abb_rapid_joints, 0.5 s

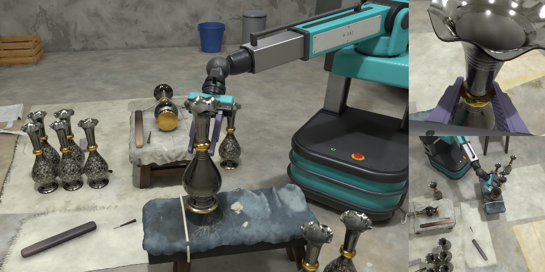R joints 28 82 171 -130 54 -71, 855 -235 523, 74 31 -59, 38 -92 0, 47. Torso joints 258. Camera 1515 261 1023, -71 -52 -48, -59 81 0
MoveAbsJ [27.6,82.1,170.6,-129.9,53.7,-70.9], vmax, fine, tool0;
g_MoveTo 46.9;
Set_torso [258.3];

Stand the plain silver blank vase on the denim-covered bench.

MoveAbsJ [25.1,78.6,180.4,-128.6,50.0,-72.5], vmax, fine, tool0;
g_MoveTo 37.2;
